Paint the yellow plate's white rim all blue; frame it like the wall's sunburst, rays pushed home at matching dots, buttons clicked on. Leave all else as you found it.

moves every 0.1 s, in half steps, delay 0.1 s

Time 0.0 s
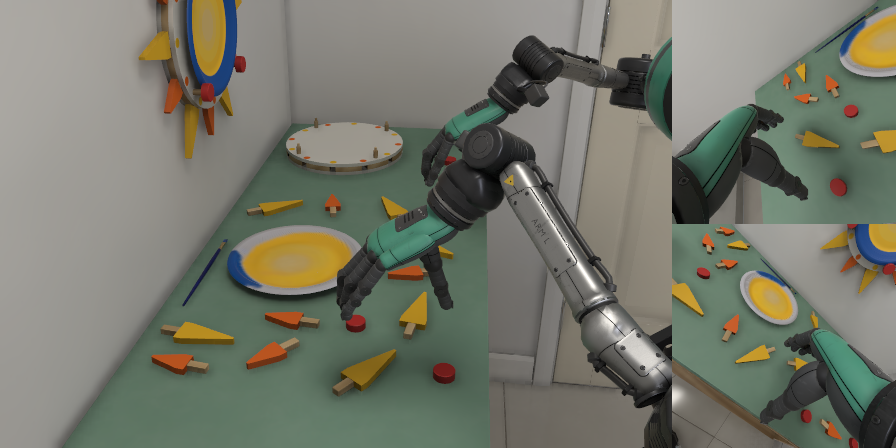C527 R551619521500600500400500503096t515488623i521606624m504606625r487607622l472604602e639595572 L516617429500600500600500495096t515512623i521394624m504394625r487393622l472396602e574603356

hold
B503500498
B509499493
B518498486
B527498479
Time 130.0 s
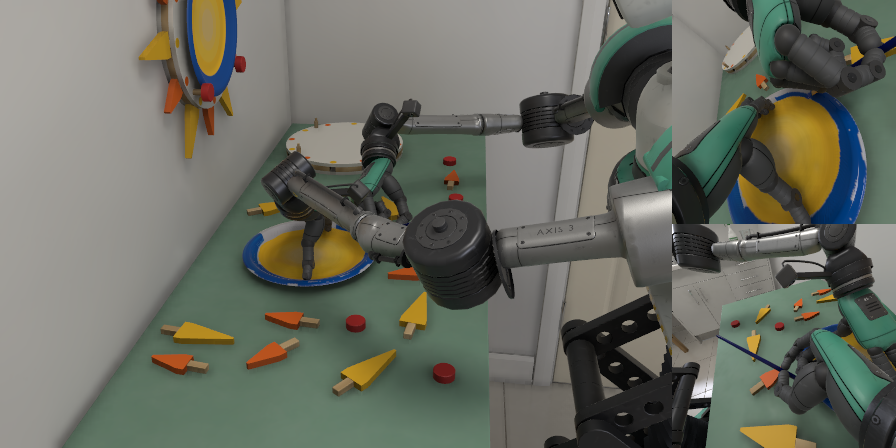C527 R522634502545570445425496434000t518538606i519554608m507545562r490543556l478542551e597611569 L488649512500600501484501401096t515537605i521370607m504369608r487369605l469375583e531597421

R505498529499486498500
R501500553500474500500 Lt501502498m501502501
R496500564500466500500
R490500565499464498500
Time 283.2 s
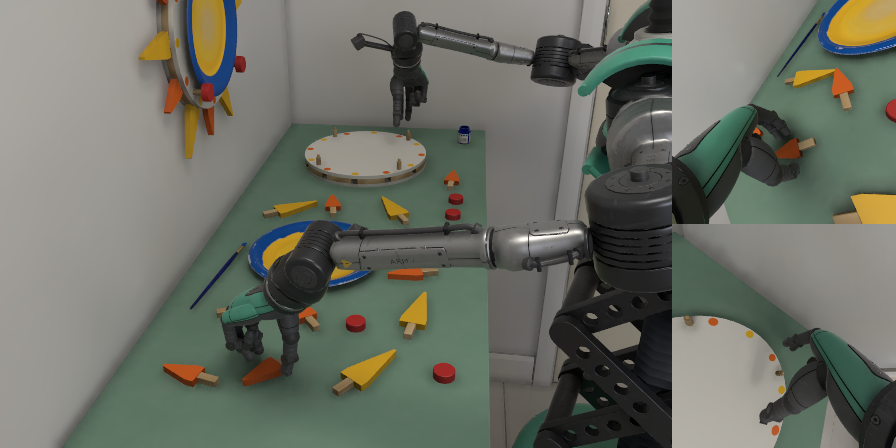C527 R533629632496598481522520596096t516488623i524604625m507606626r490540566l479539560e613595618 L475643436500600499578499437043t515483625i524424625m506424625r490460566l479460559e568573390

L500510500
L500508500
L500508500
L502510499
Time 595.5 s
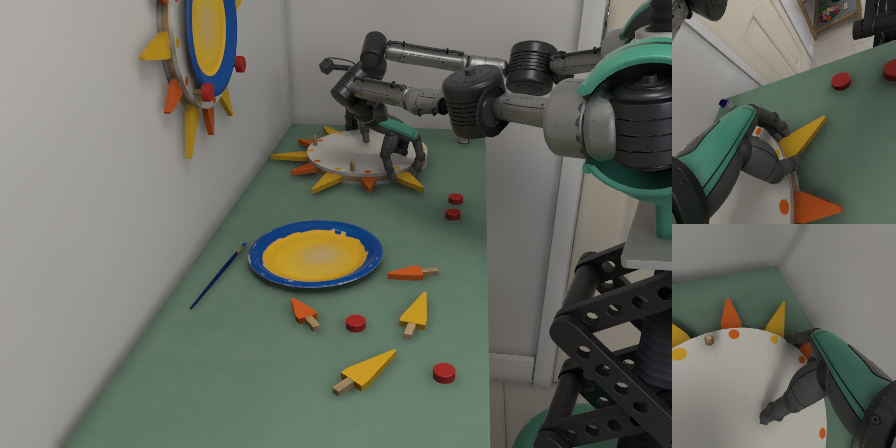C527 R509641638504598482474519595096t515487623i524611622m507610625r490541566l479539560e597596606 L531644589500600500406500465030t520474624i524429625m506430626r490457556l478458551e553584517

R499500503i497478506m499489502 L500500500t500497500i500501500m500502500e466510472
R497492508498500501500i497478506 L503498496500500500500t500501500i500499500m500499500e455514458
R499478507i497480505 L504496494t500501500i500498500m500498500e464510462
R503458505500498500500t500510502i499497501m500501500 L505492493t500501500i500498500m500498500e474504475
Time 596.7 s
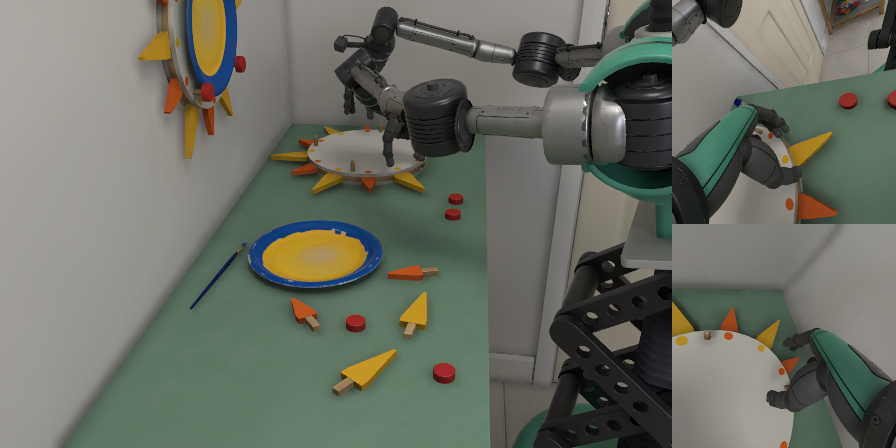C527 R511628642508599487447515584076t516514625i524604625m507606626r490541566l479539560e603593612 L532633586500600500413500451055t516488625i524418626m507419626r490459561l479461556e535584498

R514500506503460505500t501518496i499487502m499487500r500500498l500500498 L504480509502458499500t499489500i500509500m500510500
R514500506503460505500t499503500i500497500m500497500r500499500l500500499 L507486514501458497500t500495500i499502500m500502500
R514500506502460504500i500497499m500495500 L508490521499460498500t501481496i499511498m499509497r500500499l501499499e490486480
R514500506504460503500i501501498m500494500l500500501 L511494523500460500500t500498500i500504500m500503500r500499500l501500501
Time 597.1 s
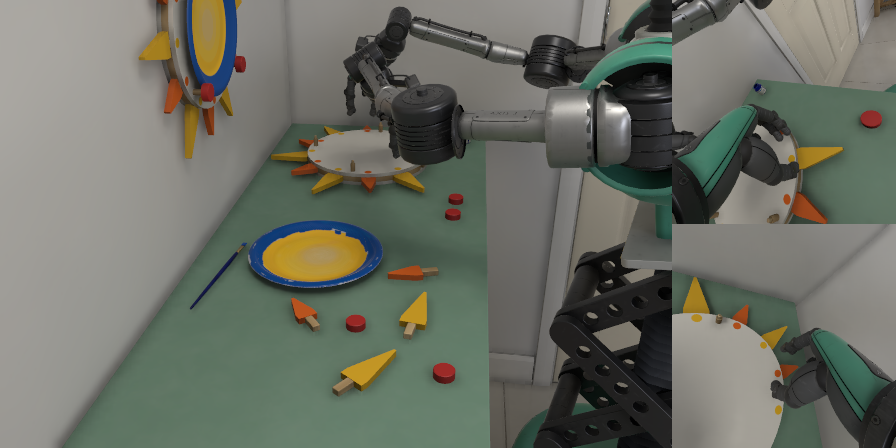C527 R514628644508599493426511566051t516528623i523591628m506597626r490540565l479539559e610595616 L533629588500600501431500428040t515480625i524425626m507426625r490460566l478461559e531583491

R514498506502462504500i500498498m500489500r500500501 L512496525500458500500t500492498i500506499m500506499r500500499l501500500
R514498506503462505500i500495499m500489500 L513498527500458500500t502479493i499513497m500512497r500500498l500500499
R514500506501460506500i500492499m500488500 L511498528500458500500t500499500i500502500m500501500r500500501l500500501
R514500506501460506500i500490500m500488500 L513498527502458499500t499508502i500498501m500497501r500500501l500500501
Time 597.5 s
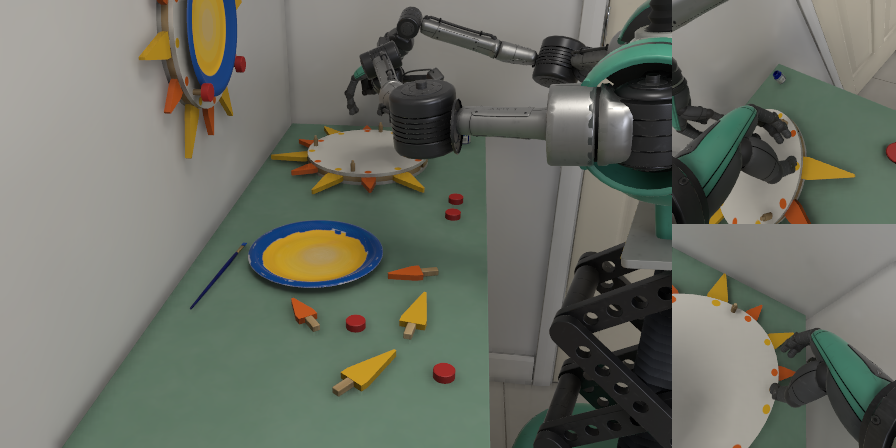C527 R516628645507600497410507544052t515523625i523591626m506589626r490540566l478539560e616597619 L535629593500600500454500411021t516469622i523432624m506433624r490460565l479461559e529581489

R515498508500460504500i500490500m500488500 L513498527500458500500m500493503
R514500506502460504500i500488500m500489500 L513498527500458500500e503470512
R514500506501462506500i500489500m500494500 L513498527500460500500
R512500507500466504500t501507498i500496499m500496498 L513500527500458500500i500499500
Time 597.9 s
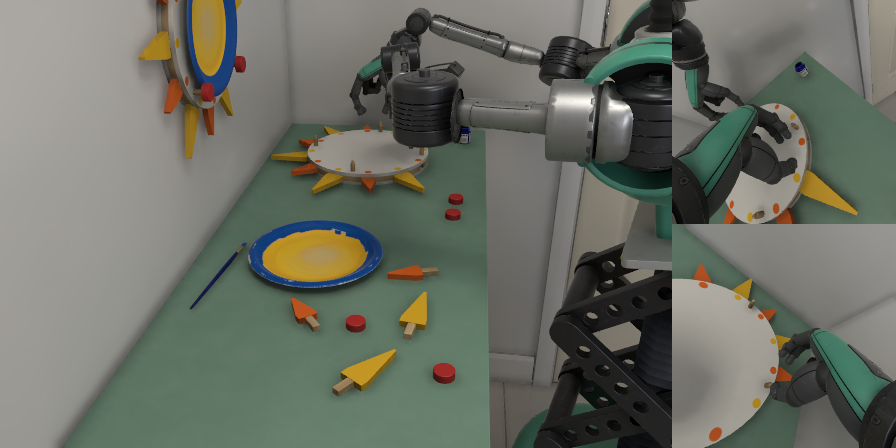C527 R519628647503600499402504517039t515523625i523579626m506575626r490540566l478539560e619597620 L538629598500600500481500402030t515476624i523431625m506430625r490460566l479461560e530576491

R510498506500470504500t503526492i499489497m500488495r500500498l501500498 L513498527500458500500
R508498503499478503500t500503499i500497499m500497499r500501500l501500500 L513498527500458500500
R505500502499486503500t501509498i500491499m500494499r500501498l500500498 L511498526500458500500
R503498501500492500500t499484504i501503502m500506503r500500501l500500501 L513498527500458500500
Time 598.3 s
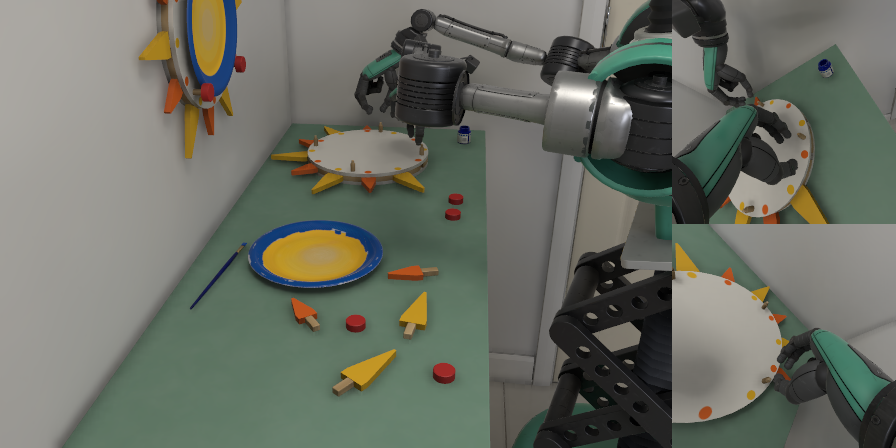C527 R521628648500600500400500496012t516539620i523567624m506564622r490540565l479539559e620597621 L540629604500600500510500400032t515477624i523430625m506430626r490460566l479461560e532572495

R502500499500496500500 L513498527500458500500
L512500525500462500500e523510529
L510498520501468502500e519524526
L507500514500476500500e515526517
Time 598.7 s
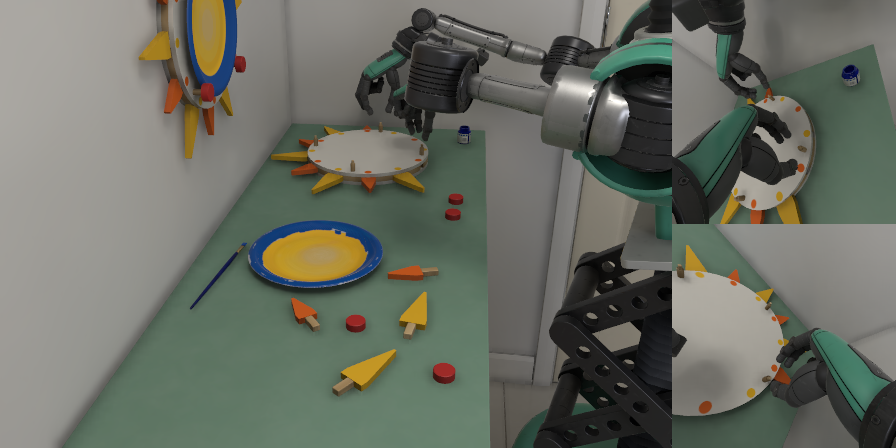C527 R522628648500600500400500492030t515525624i524570626m506570625r490540566l479539559e620597621 L542629609500600500537500407032t515477624i523430625m506430626r490460566l479461560e537570502

L504500509500484500500e512520514
L503500505500490500500e506514508
hold
hold
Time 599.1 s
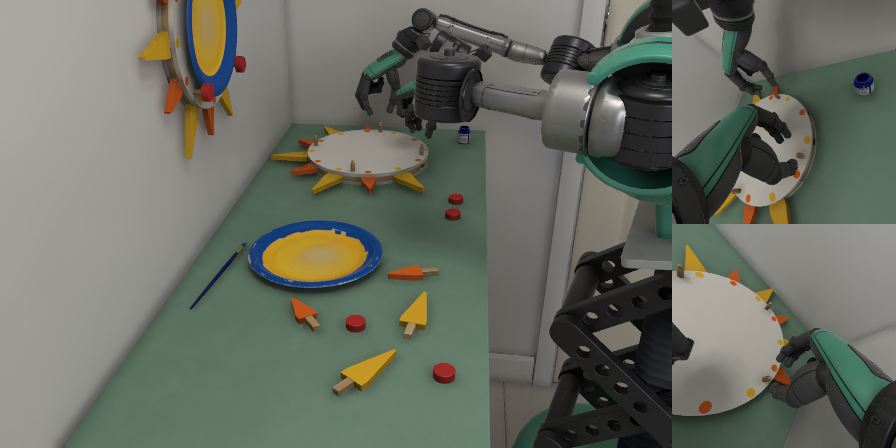C527 R521628648500600500400500492032t515523624i524570626m506570625r490540566l479539559e620597621 L543628611500600500549500413032t515477624i523430625m506430626r490460566l479461560e539574505

hold
hold
R503514496 L504516494e497518495
R505530493 L506532490e496536491
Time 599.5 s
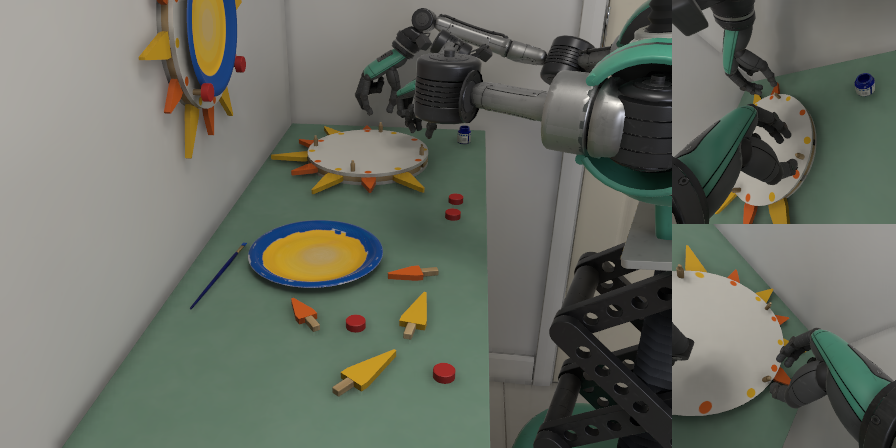C527 R522628648500600500400500492032t515523624i524570626m506570625r490540566l479539559e620597621 L543629611500600500549500413032t515477624i523430625m506430626r490460566l479461560e539575505

R504540494 L506542490
R502536499 L500538496
R500528500 L499528498
R502520499 L500520500
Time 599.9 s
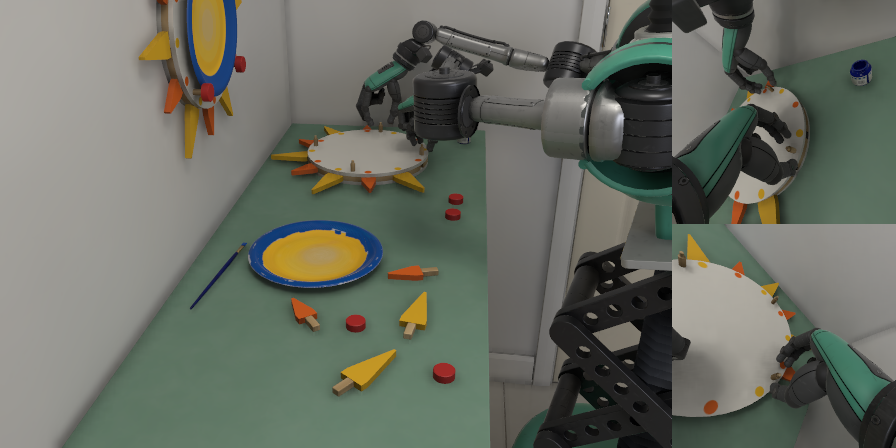C527 R522635647500600500400500493032t515523624i524570626m506570625r490540566l479539559e622600620 L544636610500600500549500413032t515477624i523430625m506430626r490460566l479461560e539581504

L502510499
R502504499
R500500500
Rt500504500i500496500m500497500 Lt500497500i500503500m500503500
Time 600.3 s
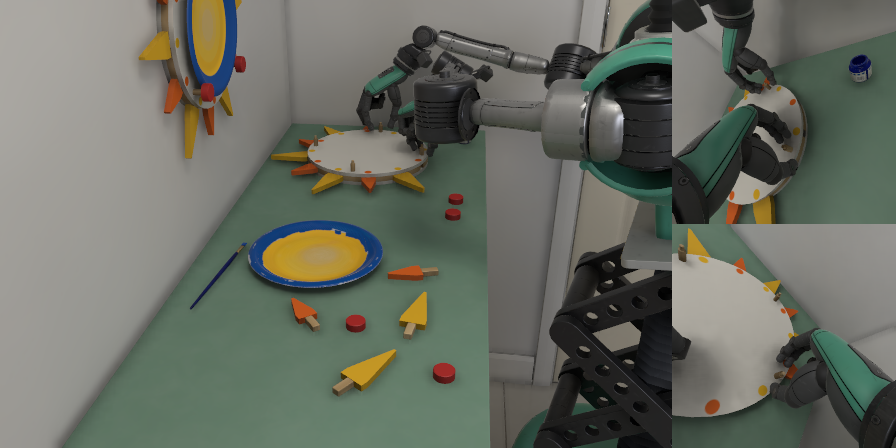C527 R522637647500600500400500493032t515523624i524570626m506570625r490540566l479539559e622601620 L544638610500600500549500413032t515477624i523430625m506430626r490460566l479461560e539582504

Rt500506500i500494500m500495500 Lt500495500i500505500m500506500
Ri500493500m500495500
Rt500505500i500493500m500495500 Lt500496500i500505500m500506500
Rt500504500i500493500m500495500 Lt500496500i500505500m500506500
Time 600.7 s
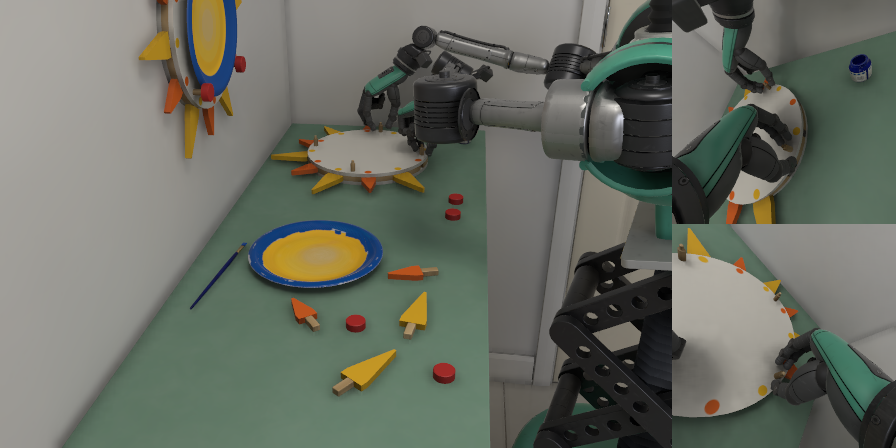C527 R522637647500600500400500493021t515529624i524564626m506566625r490540566l479539559e622601620 L544638610500600500549500413023t515472624i523434625m506435626r490460566l479461560e539582504

Rt500504500i500493500m500495500 Lt500496500i500505500m500506500
Rt500504500i500493500m500495500 Lt500496500i500505500m500506500
Rt499505500i500493500m500495500 Lt500496500i500505500m500506499
Rt499505500i500493499m500495500 Lt500496500i500505500m500501499
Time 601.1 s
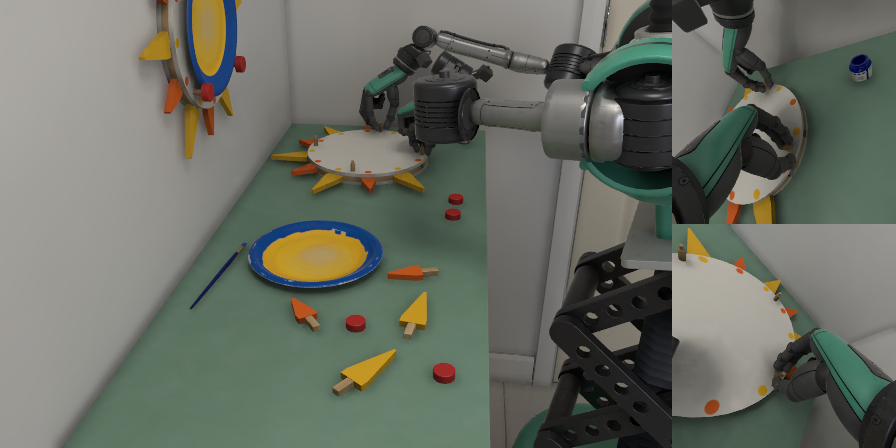C527 R522637647500600500400500493010t516533625i524556626m506560625r490540566l479539559e622601620 L544638610500600500549500413012t515468624i523440625m506441626r490460566l479461560e539582504

Rt500505500m500495500 Lt500496500i500505500
Rt500500499m500494500 Lt500496500i500505500
Rt500502499m500499499 Lt500496500i500506500
Rt500510497i499497499m500496497r500500499l500500499 Lt500496500i500500499
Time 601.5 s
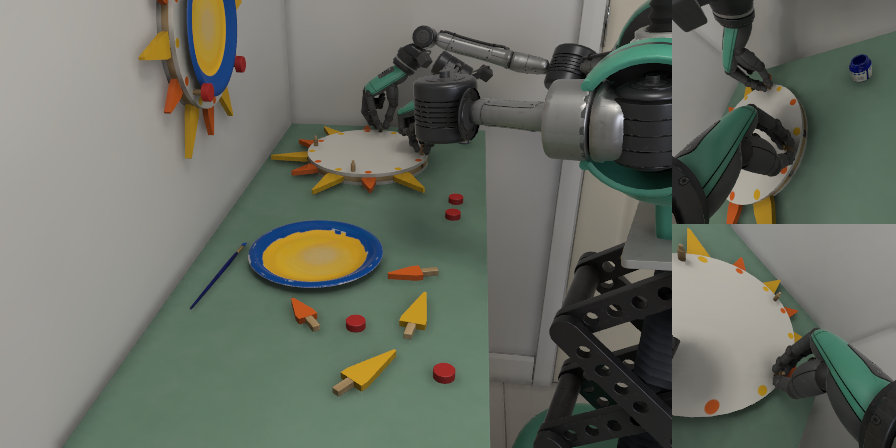C527 R522637647500600500400500493003t515535625i524550625m506555626r490540566l479539559e622601620 L544638610500600500549500413005t515463624i524445626m506441625r490460566l479461560e539582504

Rt501517495i498494498m499495496r500500497l500500497 Lt500496500i500499499
Rt501513496i498496498m499496498l501500497 Lt500498499i499504499m500501500
Rt500513495i498496498m499494497r500500497 Lt501491497i499509498m500505498r500500498l500500498
Ri499496498m500493497r500500497l501501498 Lt501488495i498511497m500508497r500500497l501500497
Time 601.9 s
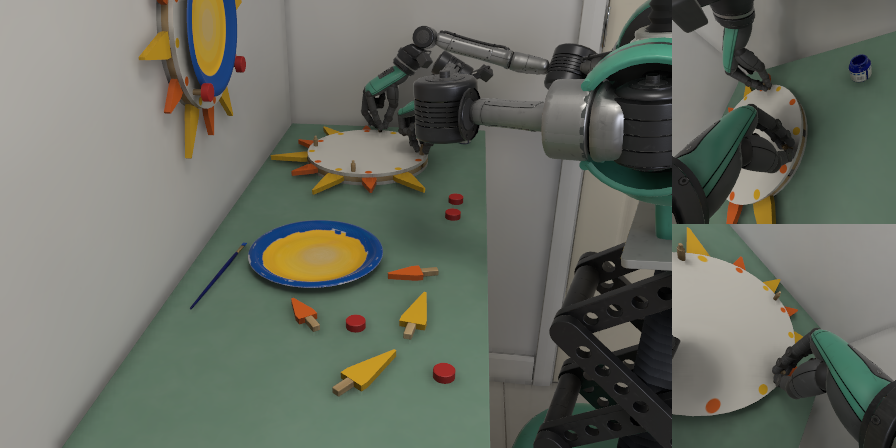C527 R522637647500600500400500493000t515538624i523548624m506556625r491540563l479539557e622601620 L544638610500600500549500413002t515461624i524446626m506441625r490460566l479461560e539582504

Rt501513495i499495498l500500498 Li498508497
Rr500500497l500500498 Lt500492497i499503499m499506497r500500497l501499497
Rm500492496r500500497l500500498 Lt501493498r500500497
Rl500501498 Lt501491497m499507497l500500498
Rt500514495m499491496r499501497l500501498 Lt502489496i498505498r500500497l500500498
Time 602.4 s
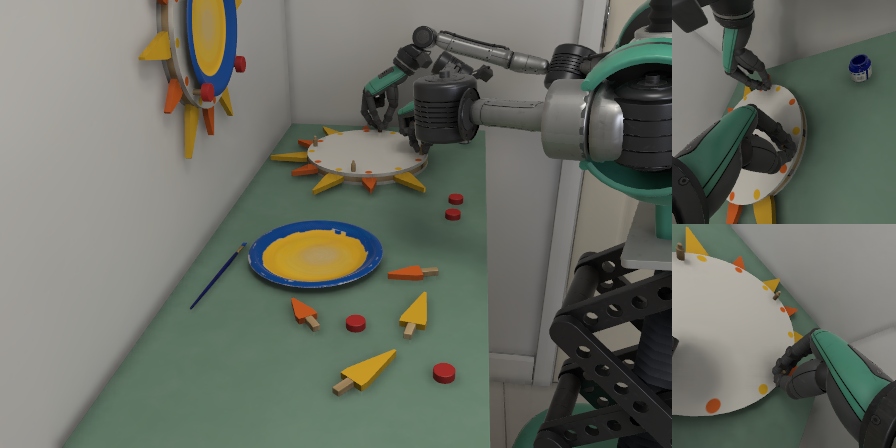C527 R522637647500600500400500493000t516539624i523547624m506556625r491540560l479539554e622601620 L544638610500600500549500413000t515459624i523452625m506442625r490460562l479460556e539582504

Rl500501498 Lm500507497l500500498
Lr500499497l500499498
R504498498500502500500i498496499r500501499l500501499e509494505 L498498496500502500500i499505498l500499498
R512498497500508500500t501515494i498496498m500491495l500501499 L497498490500508500500r500499498
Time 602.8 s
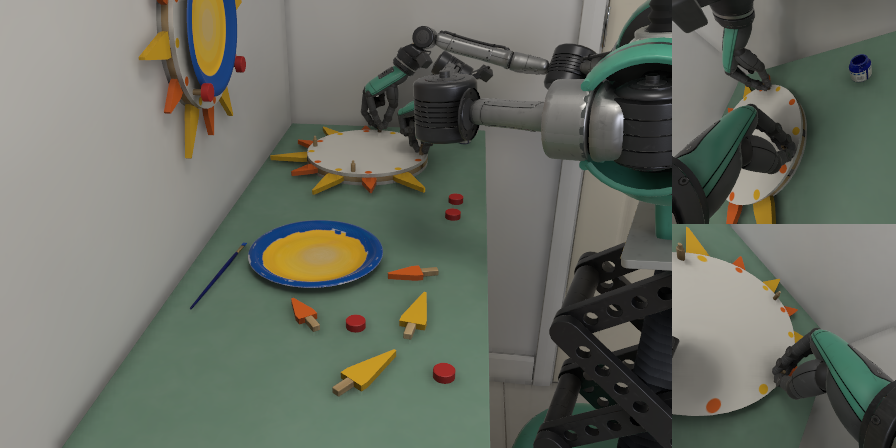C527 R522637647500600500400500493000t515539624i523547624m505555625r490541557l478541552e622601620 L544638610500600500549500413000t515459624i523452625m506442625r490459558l479460553e539582504

R519498493500512500500t501515495m500490495r500502499 L496498482500512500500m500508497
R522498491500514500500t501511496i499496498m500490495 L493498477500514500500t502487495m500508496r499499499l500499499
R526500489499516498500t501512496i499495498m500487494 L489498474500514500500t501486494i498506497m500510495r499499499
R530500488501520497500t501512495i498493497m500485492 L486498471500516500500t501484493i497507496m500507496
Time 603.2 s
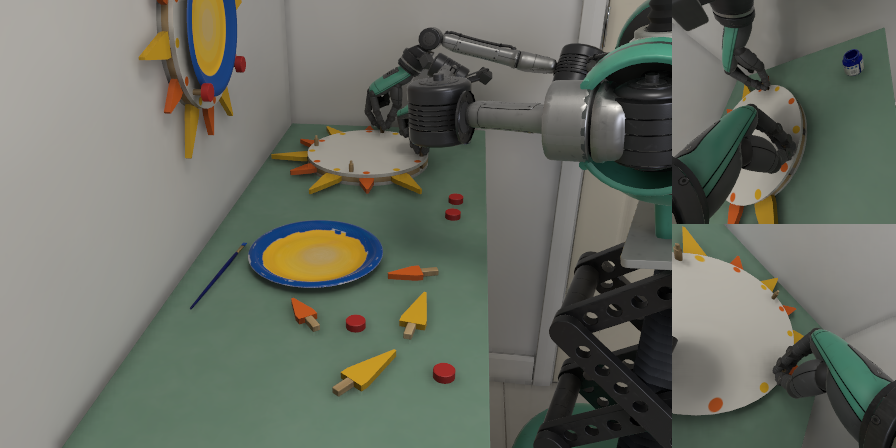C527 R525637646499600500400499500000t515542623i523548624m506558626r490542556l478542551e627601622 L544638607500600500542500409000t516457623i524452625m506444624r490458557l478459551e537582501

R532500484501522497500t502515494m499485493 L481498469501518502500r500499499
R530500479500522500500m499493496 L478498469500520500500i497508497
R527502478500522500500i499493497 L473500468500520500500t502488495i498507497r500499499
R527500478500524500500i499493497m500493497 L473500468500520500500
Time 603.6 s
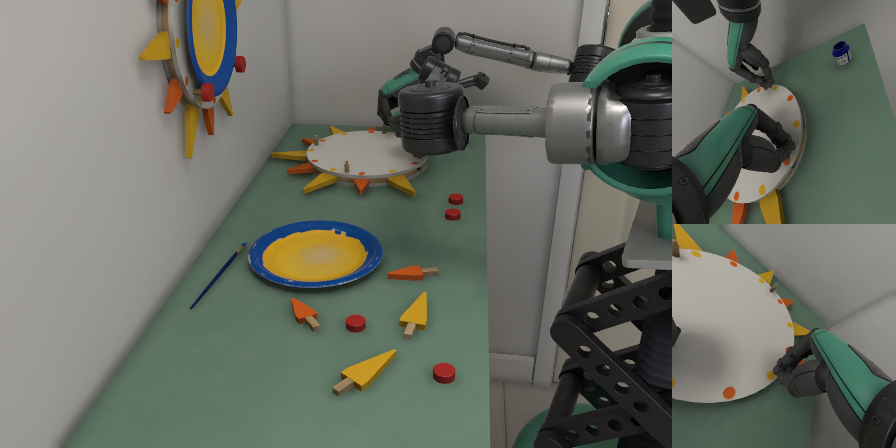C527 R531637643500600500401500515000t512545622i522548624m505552624r490543556l478542551e635602623 L541638601500600500530500405000t514454621i523451625m506447622r490458556l478458551e532583495

R528498475500524500500 L477500471500522500500
R525498479500520500500 L481498476500520500500
R514498487500512500500
Rt504512495i498494497r500501499
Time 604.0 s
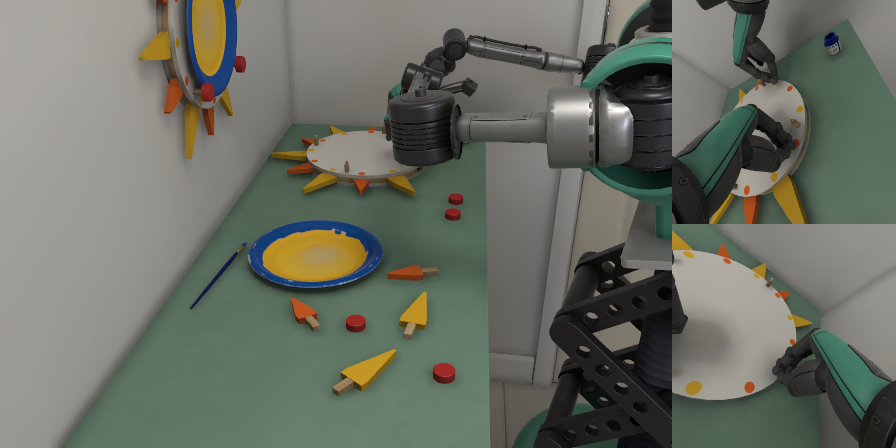C527 R536637638500600500405500530000t513545622i523547624m506553624r490543556l478542551e642602624 L536638596499600500516500401000t514453622i524451625m506447622r490457556l478458551e529584488

Rt503503499i499499500m500497499r500501498l500501498
R500500500500500500500t502496501i501502501m500501500l500501499 Lt502492497i498506498m500503500r500499499l500499499
Rt502493501i501505501m500503500r500500501l500500501 Lt502497498i499502499m499499500r500499500l500500501
Rt502486502i502514502m500511501r500497503l501498503 Lt501510501i501491501m500491502r500501504l500500503
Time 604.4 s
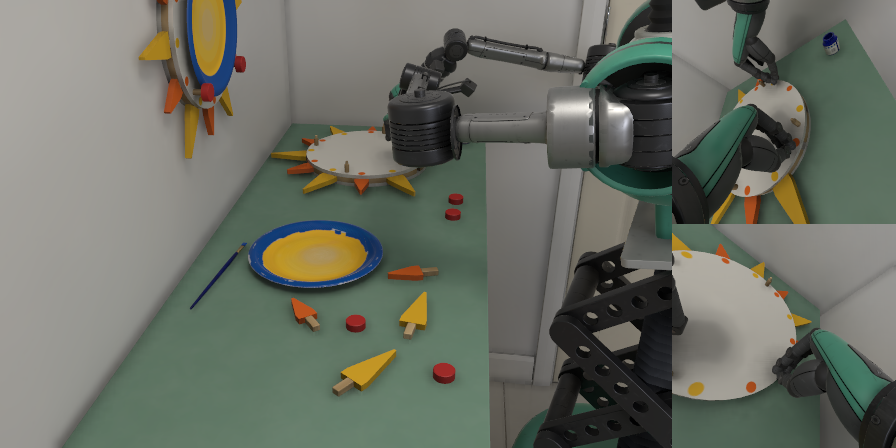C527 R536637638500600500405500531000t513543622i524549625m506554625r490543554l478543550e643602624 L536638596500600500516500401000t514454622i524451625m506447623r490457555l478458551e529584487

R500498500t501481502i501520501m500516501r500499507l501497505 Lt500522502i501481501m500483502r500503509l501503507
Rt500483501i501519501m500516501r500498509l501497508 Lt500524503i502481501m500483503r500502506l501503507
Ri499512499 Li500484500m500489501
Rt500496500i499505499m500503500r500499505 Lr500500502
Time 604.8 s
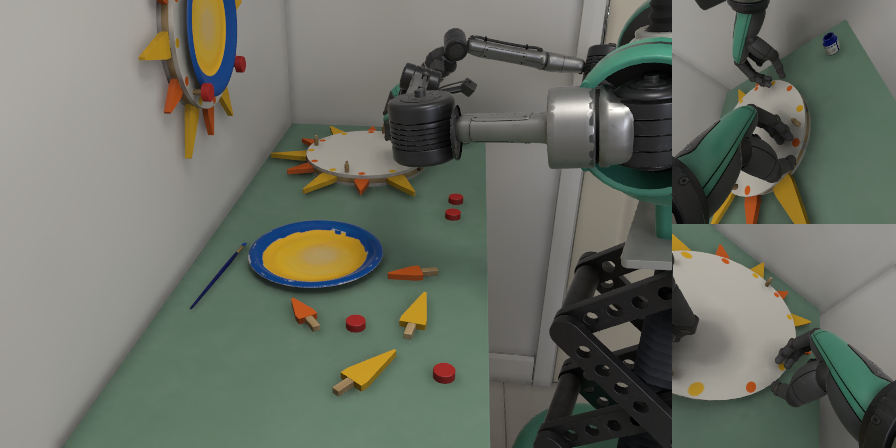C527 R536637638500600500405499531030t515525624i525569626m506570626r490541563l479539557e643602624 L536638596500600500516500401027t514474624i525433626m506430626r490459563l479461558e529584487

Lr500501503l500500502
Rl500500501 Lt501500500i499500500
Lm500501500
hold
hold
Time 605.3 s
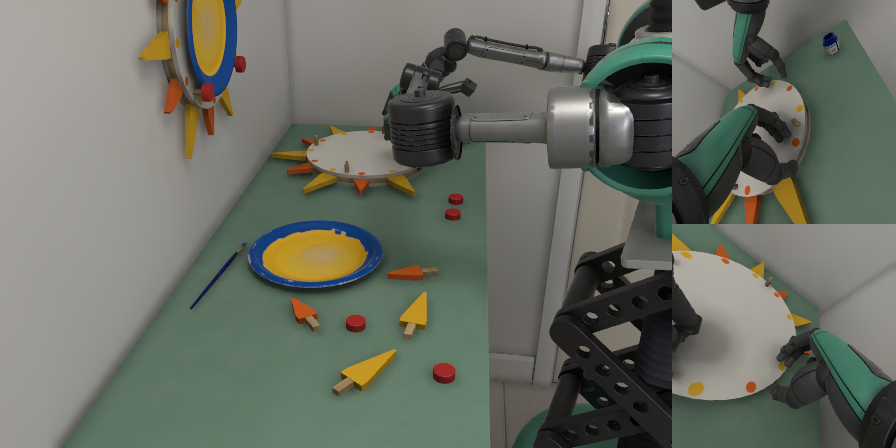C527 R536637638500600500405500531034t515522624i524571625m506571626r490540566l478539560e643602624 L536638596500600500516500401034t515478624i524429626m506429625r490460566l478461560e529584487

hold
R502496499 L500496500
R502494499 L500490500
R500480500 L500474500
R500462500t500499500i500501500m500501499 L499456498t500501500i500499500m500499500
R488456497499506498500t500494500i500506500m500507499 L496456495500492500500t500504500i500495500m500495500
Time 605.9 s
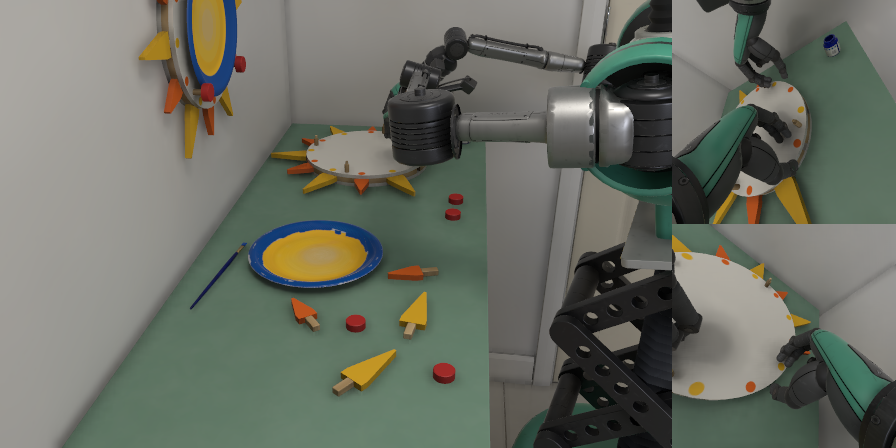C527 R536636638500600500405500531034t515522624i524571625m506571626r490540566l478539560e643601624 L536636596500600500516500401034t515478624i524429626m506429625r490460566l478461560e529583487

R471462496498514496500t500488500i500512500m500512500 L488470490500480500500
R448478494496522493500t500484500i500516500m500516500 L481486489500468500500
R430492494496530491500t500482500i500518500m500518500 L476498487500462500500
R418500491495536489500t500481500i500518500m500518500 L476504487500460500500t500501500
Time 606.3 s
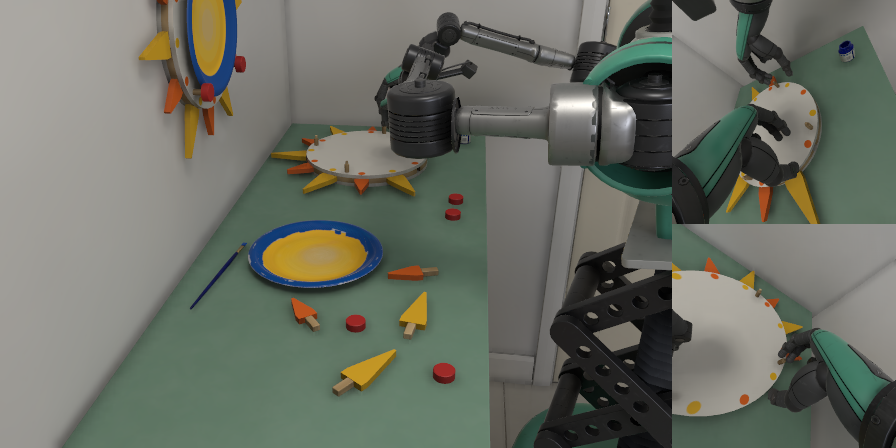C527 R531629638502600499408502539055t515512624i524582626m506582625r490540566l478539560e635601624 L534630595499600500528501404042t515481624i524424626m506424625r490460566l478461560e528580486

R417502489495536489500t501481499i500517499m500518500 L475506485500460500500e499492498
R418500491495536489500i500512498m500513500 L475504485500460500500e500490500
R420500492495536489500 L475504485501460502500
R423500493494536492500 L475504485501460502500
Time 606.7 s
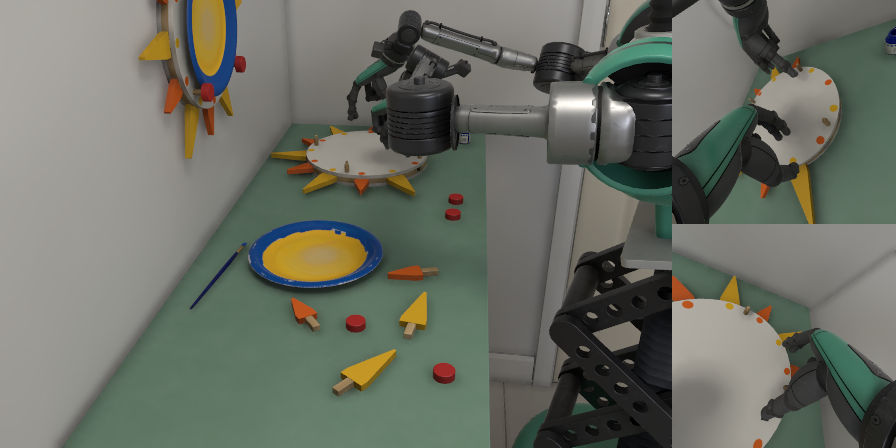C527 R515629636509599492420512559096t515490624i524605625m506604625r490540566l478539560e613599616 L529631592500600501554501416043t515482624i524424626m506424625r490460566l478461560e528578486

R430502494495532494500 L475506485500460500500
R446502495496526495500 L475504485500460500500
R462500496498518496500i500504499 L477504485500460500500
R481500498499510498500 L477504485500460500500
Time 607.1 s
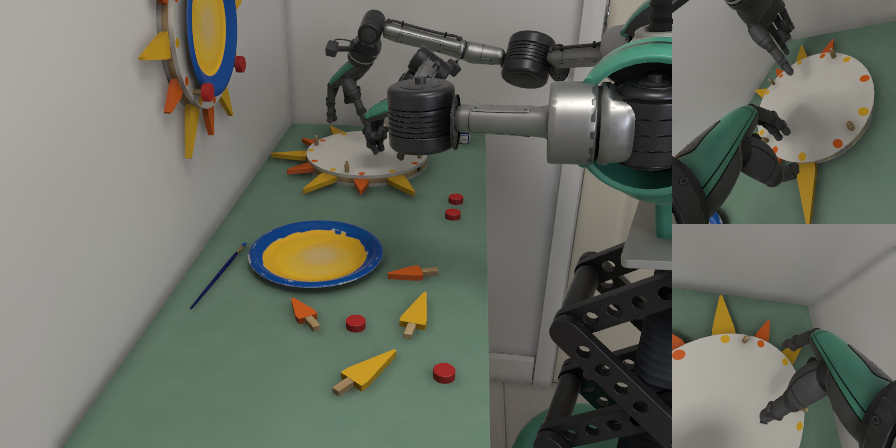C527 R501629634512598485436519574096t516488623i524602626m506606625r490540566l478539560e594590604 L524632589499600501575501434043t515482624i524424626m506424625r490460566l478461560e528579487

L475504485498460501500e506496513
L476504487498460501500e507494519
L476504487499460503500
L475504485501460502500
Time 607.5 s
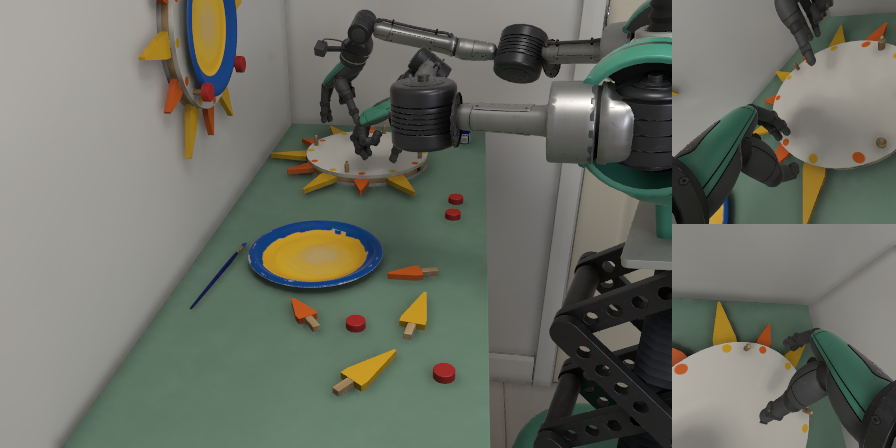C527 R499629634513598484440520577096t516488623i524606624m506606625r490540566l478539560e590587601 L519633586499600501590501457043t515482624i524424626m506424625r490460566l478461560e529579490

L475504485500460500500
L477504485500460500500
L475504485498460501500
L479504488498466501500
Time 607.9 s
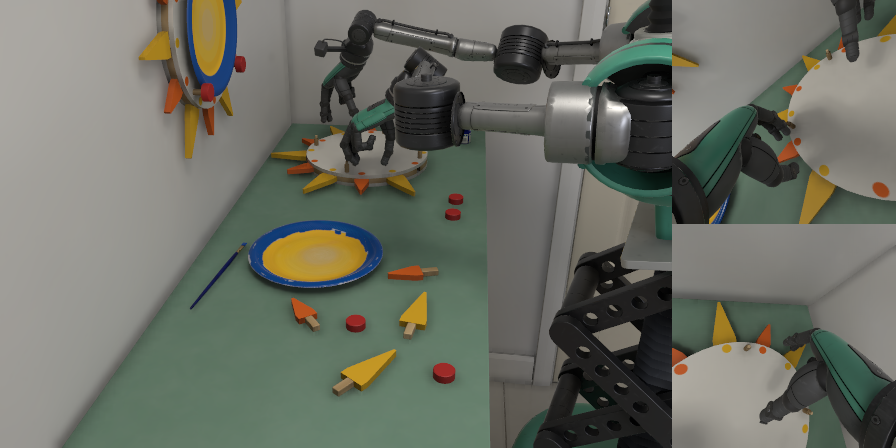C527 R499629634512598484440520577096t516488623i524606624m506606625r490540566l478539560e590587601 L513634583498600501599502484043t515482624i524424626m506424625r490460566l478461560e531580493

L484504490500474500500
L490502494500482500500
L493500495500488500500
L496500497500494500500
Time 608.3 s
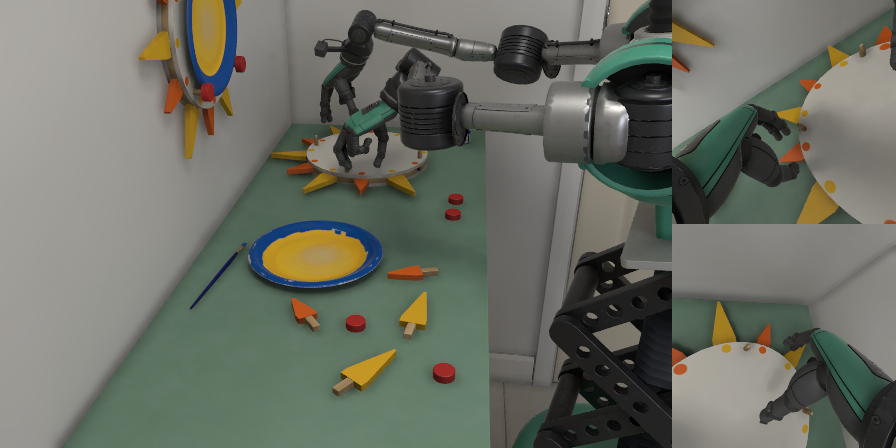C527 R499629634512598484440520577096t516488623i524606624m506606625r490540566l478539560e590587601 L510634581498600500600502504043t515482624i524424626m506424625r490460566l478461560e533581496

hold
hold
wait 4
R498498501 L502516499e502500504
R495498503500498500500 L502534499
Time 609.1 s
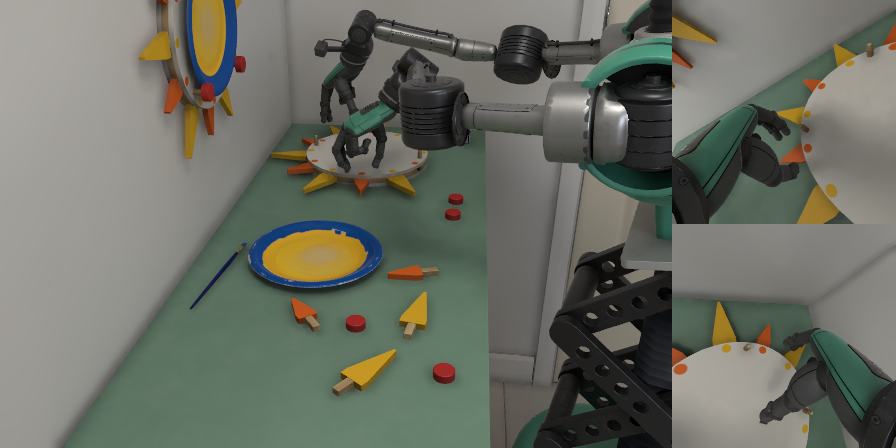C527 R499629634512598484440520577096t516488623i524606624m506606625r490540566l478539560e590587601 L509634581498600500600502506043t515482624i524424626m506424625r490460566l478461560e533581496

L502542499
L502538499
L500530500
L500522500
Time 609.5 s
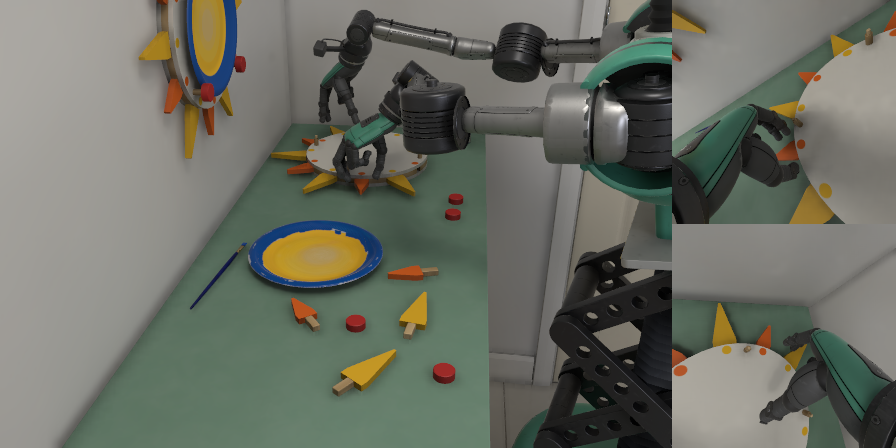C527 R498629635513598484439520576096t516488623i524606624m506606625r490540566l478539560e589586600 L510642581498600500600502506043t515482624i524424626m506424625r490460566l478461560e534584497

hold
hold
hold
Lt500495500i500506500m500505500
hold
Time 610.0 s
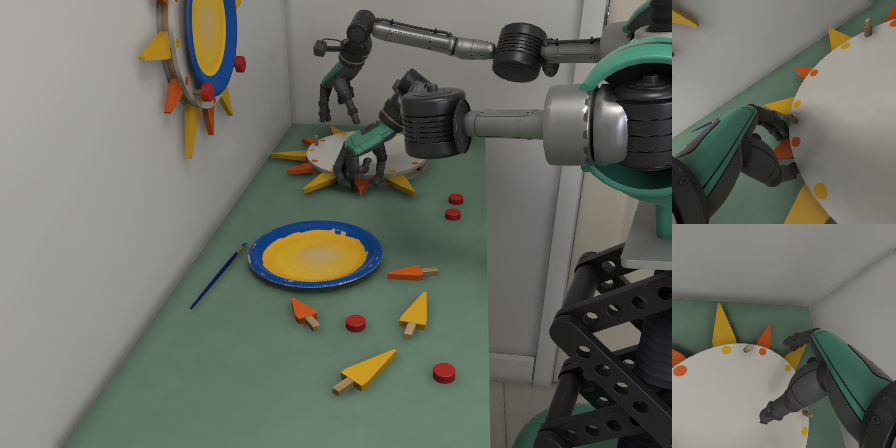C527 R498629635513598484439520577096t516488623i524606624m506606625r490540566l478539560e589586600 L510644581498600500600502506043t515482624i524424626m506424625r490460566l478461560e534585497

Lt500495500i500506500m500505500
Lt500496500i500506500m500505500
Lt500496500i500506500m500505500
Lt500496500i500506500m500505500
